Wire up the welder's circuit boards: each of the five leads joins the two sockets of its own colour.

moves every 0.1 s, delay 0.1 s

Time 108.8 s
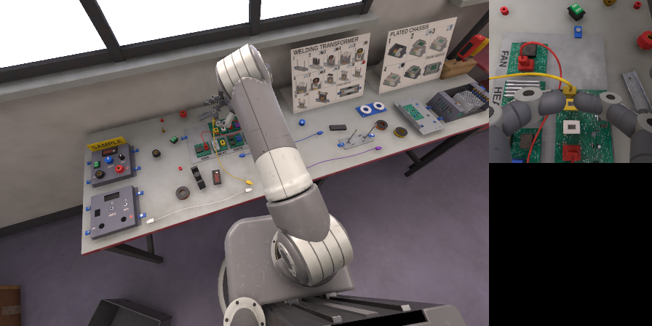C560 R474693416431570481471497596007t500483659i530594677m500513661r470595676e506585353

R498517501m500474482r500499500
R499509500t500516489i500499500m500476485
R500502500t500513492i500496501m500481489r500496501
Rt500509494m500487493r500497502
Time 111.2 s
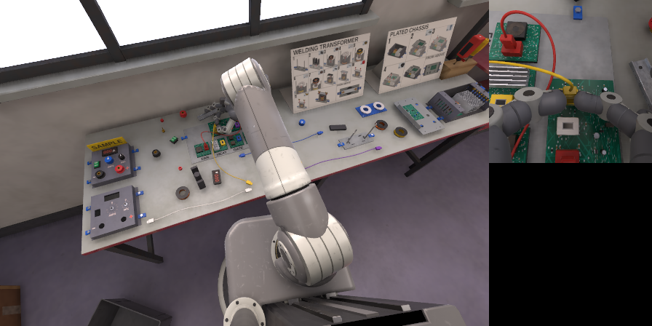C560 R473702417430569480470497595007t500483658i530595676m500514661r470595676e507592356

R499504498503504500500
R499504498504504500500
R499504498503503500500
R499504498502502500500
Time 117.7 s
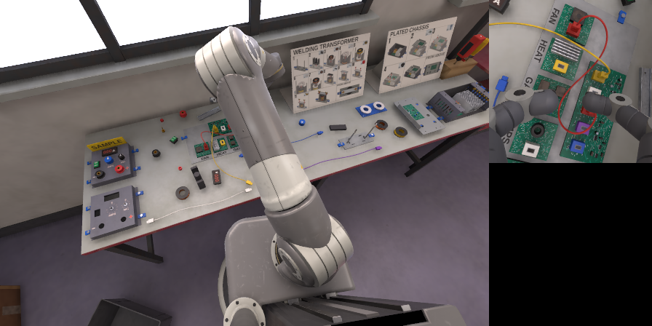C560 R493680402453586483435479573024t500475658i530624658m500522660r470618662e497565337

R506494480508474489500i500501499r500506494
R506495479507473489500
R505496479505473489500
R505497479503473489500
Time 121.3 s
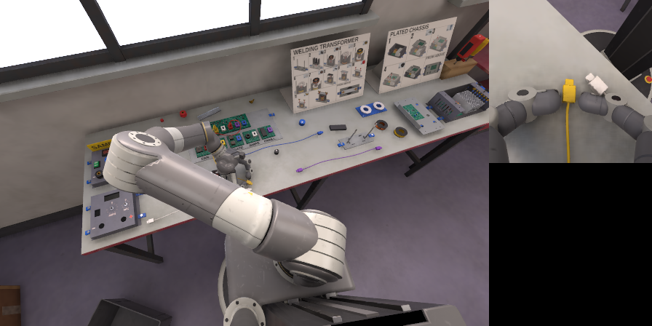C560 R509711348560571464456491410017t500478658i530622660m500518659r470625656e454593303

Ri500503497
Rr500498501
Rr500498501
Rt500504500m500496500r500499500
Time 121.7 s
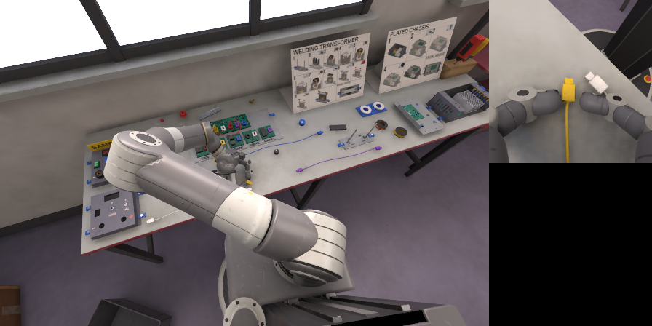C560 R509711347560571463456490410018t500478658i530625657m500519660r470624658e454593304

Rt500505500r500501499
Rm500495500
Rt500504500m500495500
Rt500503500m500495500
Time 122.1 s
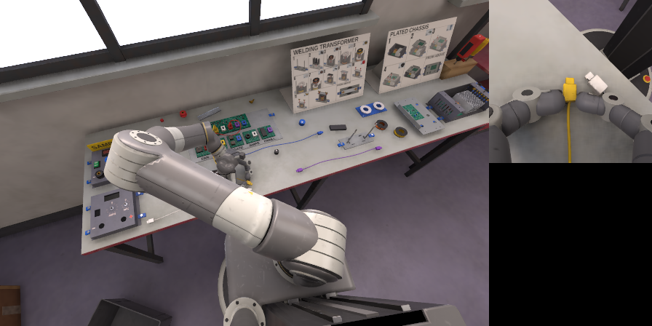C560 R509711347560571463456490411009t500483658i530625657m500514660r470623658e454593304

Rt500499500m500499500
Rt500505496i500497503m500490494r500499501
Rt500511492i500493506m500480487r500496503
Rt500516489i500493506m500473481r500492507
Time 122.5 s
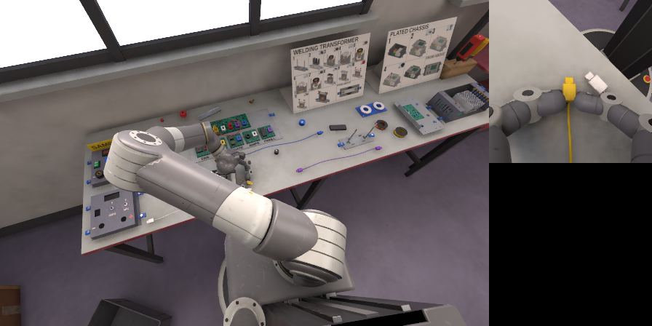C560 R509711347560571463456490411008t500483658i530622659m500514660r470623658e454593304

Ri500492506r500489509
Rt500518489i500492506m500472481r500489509
Ri500492506
Rt500518488i500492505r500490508
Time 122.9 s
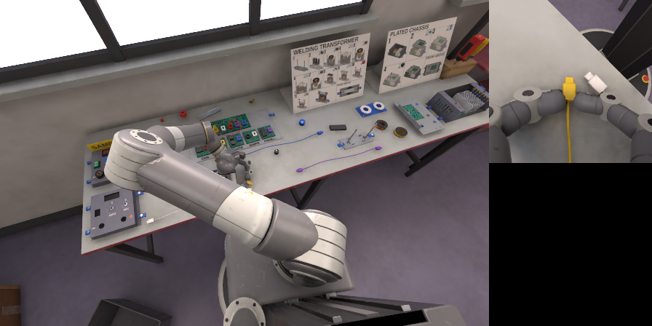C560 R509711347559571462456489411007t500483658i530612667m500513660r470619662e455592304

Ri500492505r500489508
Ri500492505
Ri500492505r500490507
Ri500494503r500492506
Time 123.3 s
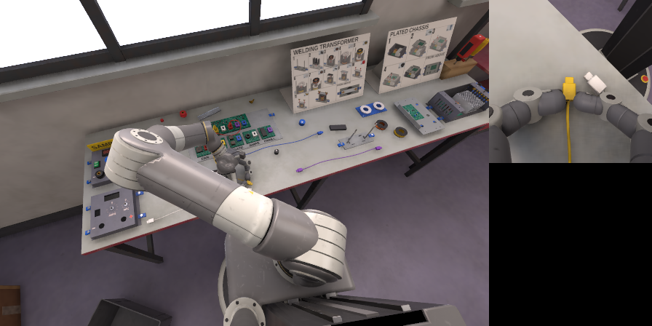C560 R509711347559571462457489411007t500483658i530603673m500513660r470618663e455592305

R502500501
R501493501
R501483501502499499500i500497501
R500472501502498504500i500496501r500492505
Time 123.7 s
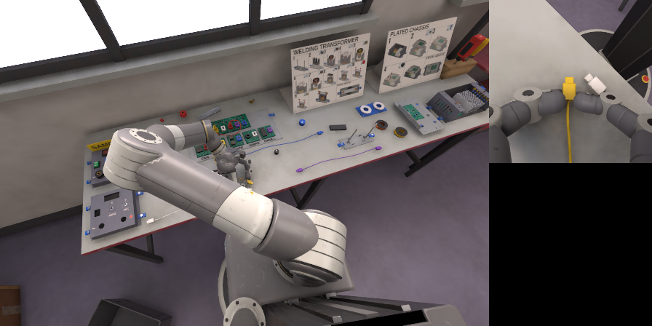C560 R510707348560571463457490410007t500483658i530598675m500513660r470612667e455590303

R499465503502496510500t500516490i500495502m500477485r500493504
R499465505502495514500t500512492i500495502m500482489r500492505
R498469506502495516500t500513492i500498501m500480488r500492504
R497472508501495516500t500515490m500477485r500494503
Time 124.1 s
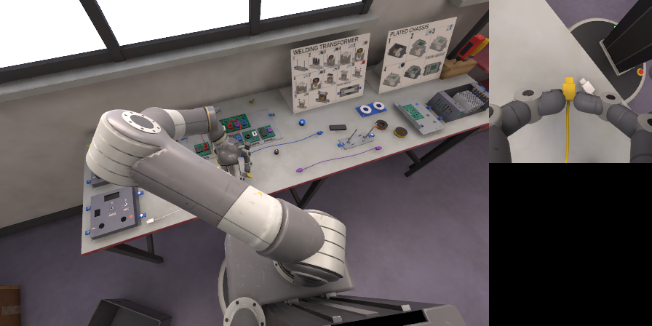C560 R508693350546583470466485407007t500483658i530593677m500513660r470603673e463569299

R496475510501495516500t500517489i500501500m500475483
R495478511501495516500t500518488m500473481r500496501
R494481513501495517500i500501499
R493484514501494517500r500496501
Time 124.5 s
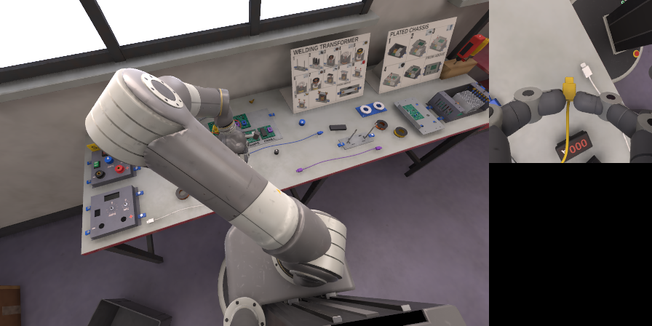C560 R505683355526593474478479405007t500483658i530594677m500513660r470596675e476553300

R492487516501494517500
R492490517501495517500
R492492518502495517500t500517489m500475483
R491494518502495517500t500515490i500499501m500477485r500499501
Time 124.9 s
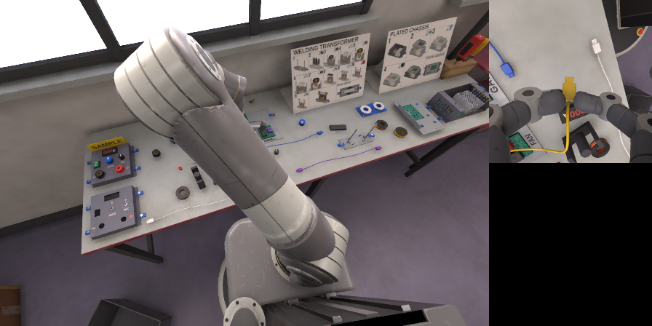C560 R501678362503597477493477403007t500483658i530594676m500513660r470594676e488545305

R491496518501495517500t500513492m500481489r500498501
R491498519501495517500t500509494i500498501m500486492
R492500519502495517500t500511493i500499500m500484491r500499500
R491501519502495518500t500513492i500501500m500481488r500501500
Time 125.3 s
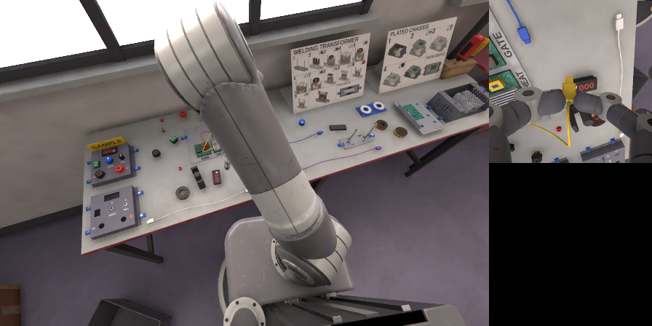C560 R497677371480596478506479402007t500483658i530592677m500513660r470592677e497544314

R491501520501495518500t500514491m500479486
R490502521501495517500t500516490m500476484
R490504521502495517500t500517488m500474482r500501500
R490505521502495518500t500518488m500473481
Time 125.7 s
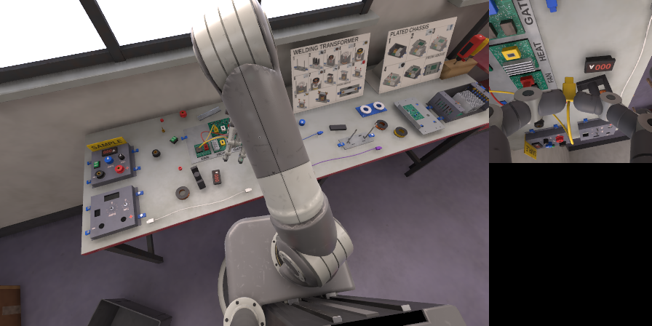C560 R491678380458588478520485403007t500483658i530594677m500513660r470594677e505548326

R490506522501495518500
R489509524501495518500
R488514524502495517500
R489522523501496514500
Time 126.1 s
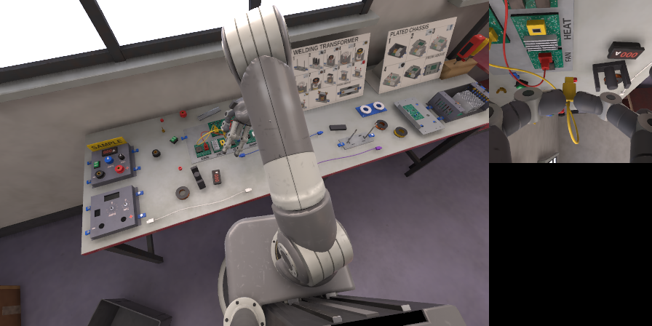C560 R486681390439575475531493405007t500483658i530594677m500513660r470595676e513559341

R489529521501497511500
R492532515501499507500
R496530508500500503500
R499524502
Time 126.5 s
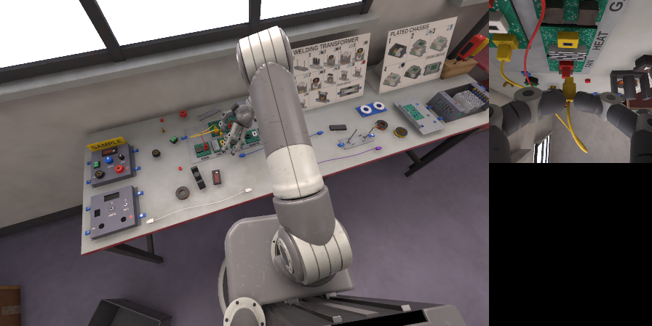C560 R482694397431568473535498406007t500483658i530594677m500513660r470595676e517573352

R500518500t500517489m500474483r500499500
R500509500t500515490i500499500m500477485
R500503500t500512492i500497501m500482489r500496501
Rt500509494i500497501m500487492
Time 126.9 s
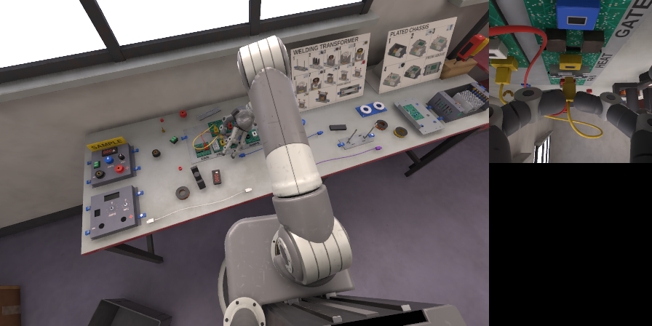C560 R482699398431568473534498406007t500483658i530593677m500513660r470593677e517577354

R500500499i500499500r500499500
Ri500501499r500502500
hold
hold
R500505500499499500500
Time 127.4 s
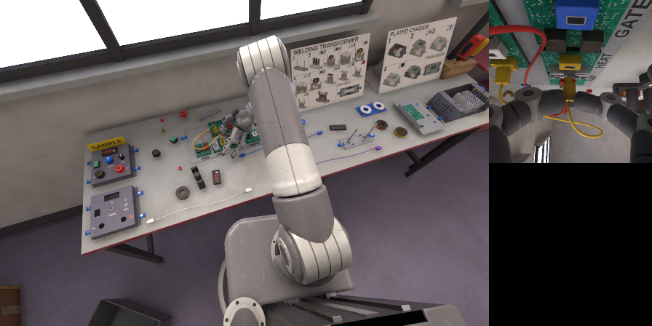C560 R482699398431568473534498406007t500483658i530592677m500513661r470593677e517577353

R500509500498498500500i500502500r500501499
R500508500
R500504500
R500502500
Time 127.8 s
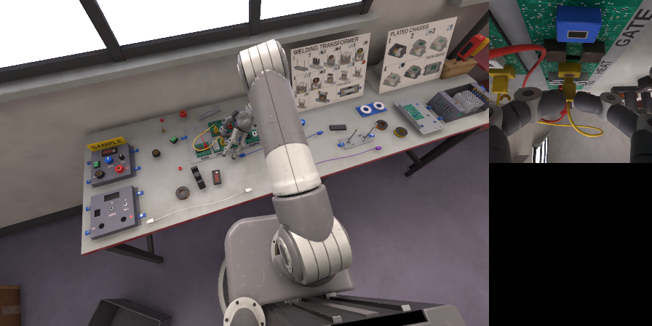C560 R482702397432567471536496407007t500483658i530595676m500513661r470594676e517580355

R500503500
R500503500
hold
Rt500510494m500484491
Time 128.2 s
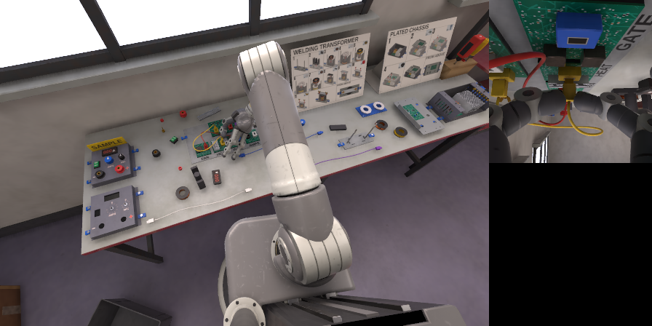C560 R482703398432567471536496407008t500483658i530595677m500514660r470594676e517581355

Rt500512492m500481488
Rt500516490i500501499m500475484r500501500
R499503499t500522485m500467475
R498504499t500524483m500464471
R498505499t500524482
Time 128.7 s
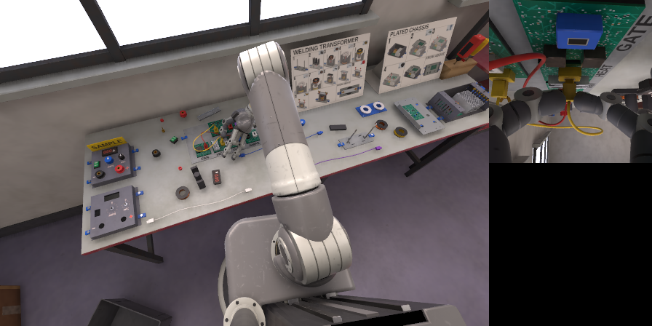C560 R482703398432567471536496407007t500483658i530595676m500513660r470596676e517581355

R498506498i500499500r500499500
R498506498m500464471
hold
R497504498
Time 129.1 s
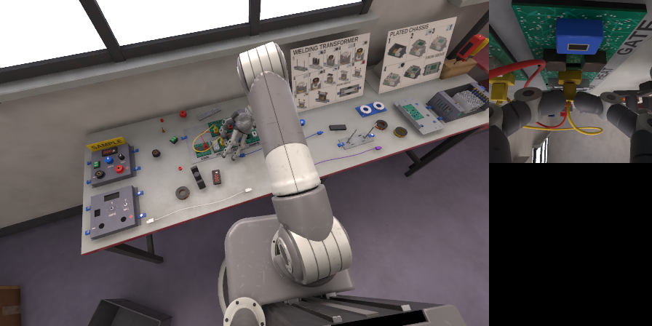C560 R482704398432567471536496407007t500483658i530594676m500513660r470594676e516582356

hold
hold
hold
hold
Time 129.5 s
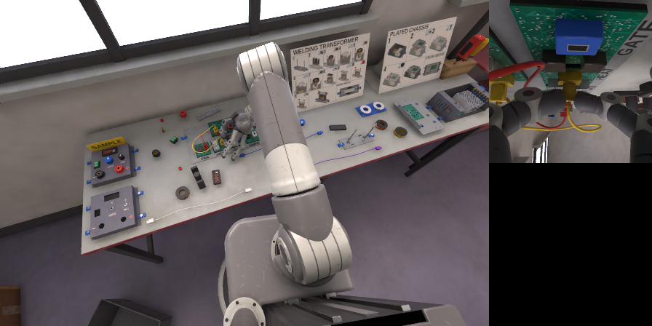C560 R482704397432567471535496407007t500483658i530594676m500514660r470594676e516582356

hold
R499504499
R499505499
R499506499
hold
R498506499
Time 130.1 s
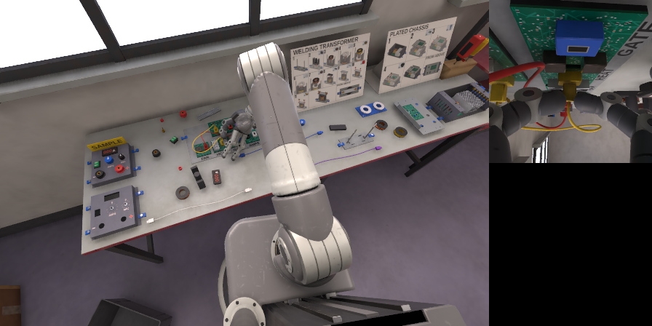C560 R482704398432567471536497407008t500483658i530594676m500514660r470594676e516582356

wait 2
R499504499t500513492m500479487
R499501500t500500501m500499500
R499501500500500499500t500498500m500501500
Rt500497500m500503500
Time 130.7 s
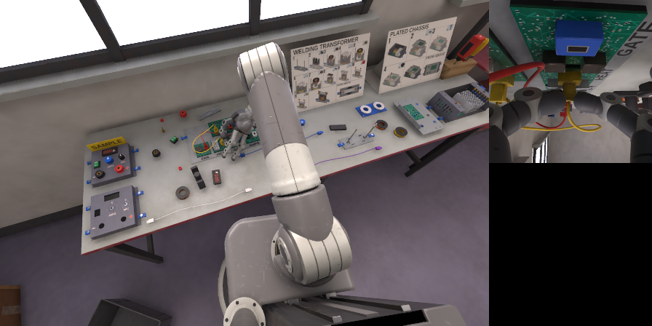C560 R482704397432567471536496407008t500483658i530594676m500514660r470594676e516582355

R499500500t500495500m500504500
R500498500t500492500i500509496m500509500r500509496
R502494501t500494500i500519490m500507500r500517491
R505490501i500517490r500517490
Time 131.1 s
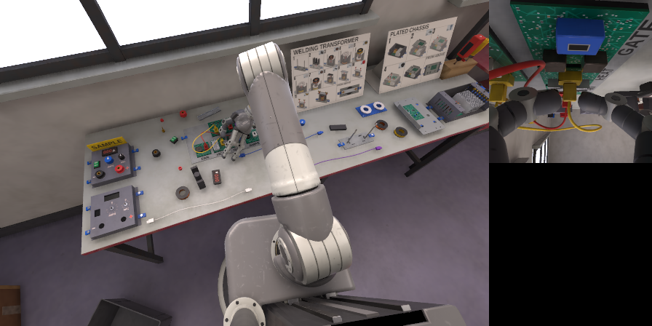C560 R482703397432568471536496407022t500476658i530603672m500521660r470603672e516581355

R511487503t500499500i500516489r500516489
R517483504i500512491r500514490
R526477501i500510492r500510492
R532474494500500499500i500506496r500506495
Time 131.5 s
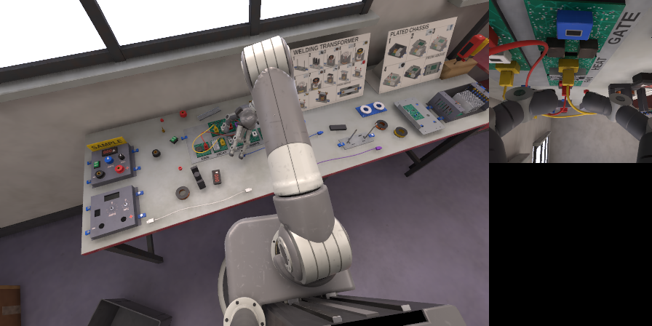C560 R490696398432568471535496407025t500475658i530620660m500523660r470623659e521575354

R534479479501501498500i500504497
R532490466501502498500
R527506465501501498500r500505496e500487492
R522520472501501498500i500503497e497502501
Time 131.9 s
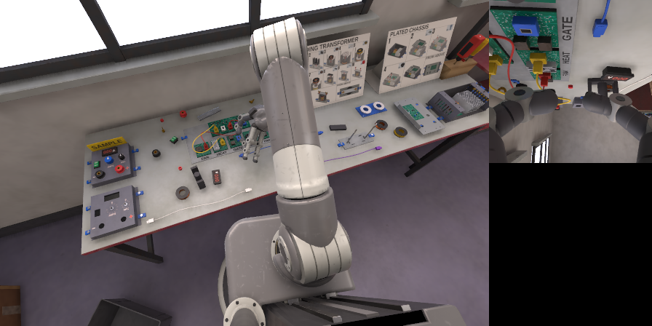C560 R504691387434570475533497406025t500475658i530622660m500523660r470622660e523566349

R514529483r500503497
R507530492500500499500
R503524497
R501516499
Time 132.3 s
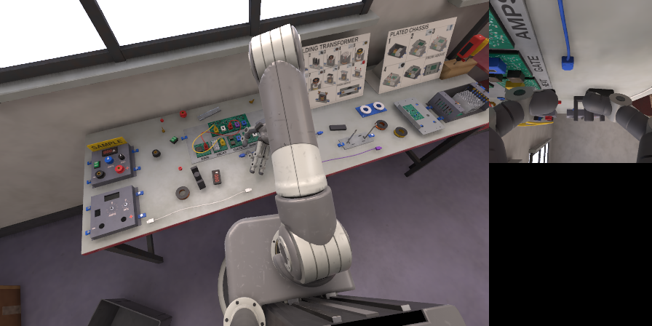C560 R508703382434571476532497405025t500475658i530622659m500523660r470625657e523572352

R500508500
hold
hold
R500500500
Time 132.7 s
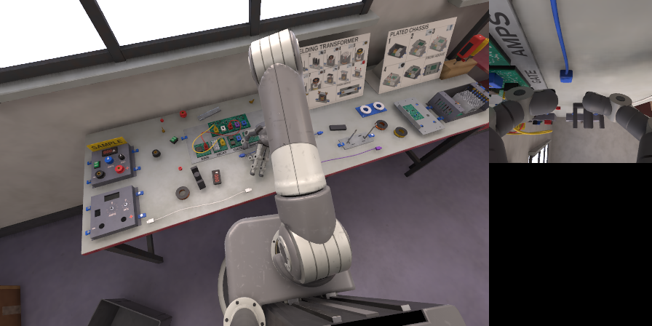C560 R508705382434571476532497405025t500475658i530622659m500523660r470625657e523574353

R500501500t500504500i500502498m500496500
R497505500t500506497i500501499m500491495r500497502
R494509500t500503500i500502498m500497500r500500501
R494511500t500506497i500501499m500491496r500498502
R497510500t500512494i500498501m500482490r500495504
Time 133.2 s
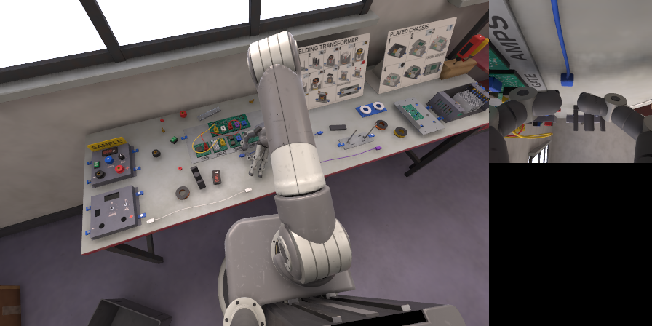C560 R506708382434571475532497405015t500479657i530621660m500517659r470623658e522576355

R499508500t500501500i500503497m500498500r500501500
R499508500t500496503m500509505
R499507500i500503497r500504497
Ri500503497
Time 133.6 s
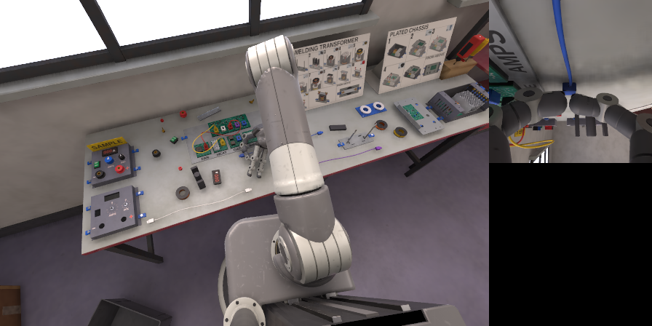C560 R506711382436572473532494406010t500482657i530624658m500514658r470624658e521578355

Ri500503497
Rt500499500i500503497
Rt500506500i500500499m500496500
R501503498i500499501m500495500
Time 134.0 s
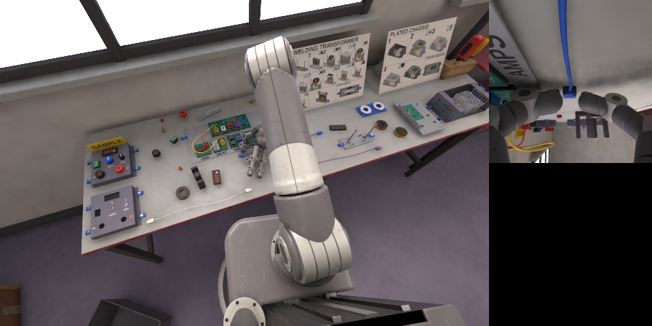C560 R505711382436572473532494406016t500480658i530626656m500518660r470625657e521578355

R501504498m500495500
Rt500504500m500495500
R501504498t500502498i500498502m500495497r500499501
Rt500508494i500495504m500484490r500496503
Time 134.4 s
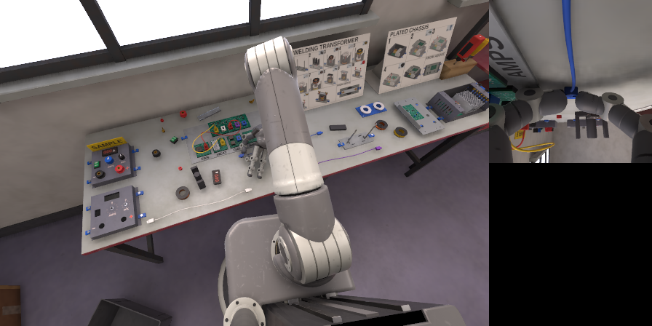C560 R506711382436572473532493406008t500484659i530626656m500515661r470625657e521578355

Rt500514489i500491508m500475482r500493506
Rt500517489i500492507m500473481r500493506
Rt500518489i500493506m500472481r500492506
Rt500518488i500491507r500492506
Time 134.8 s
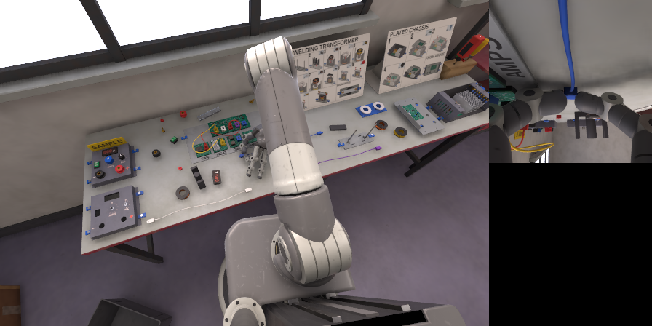C560 R506711382436572473532493406007t500484658i530626656m500514660r470618663e521578355

Ri500493506r500492506
R500502499r500492505
R500494499
R501484500
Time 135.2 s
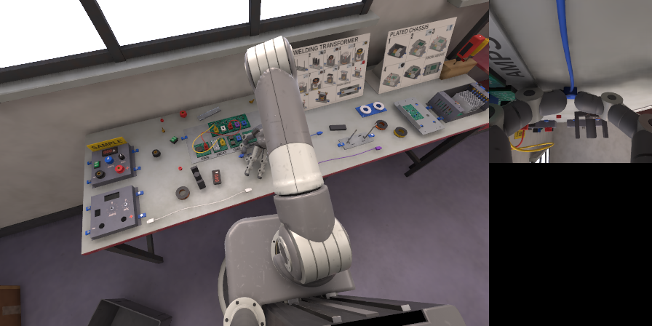C560 R506711382436572473532494406007t500484659i530625656m500514660r470607671e521577355

R501474500501502502500i500493506r500495503
R501468500497505500500t500515490i500492506m500476485r500493504
R501469500493509498500t500512492i500492506m500481489r500493504
R501472500489512496500t500513491i500492506m500479487r500496502
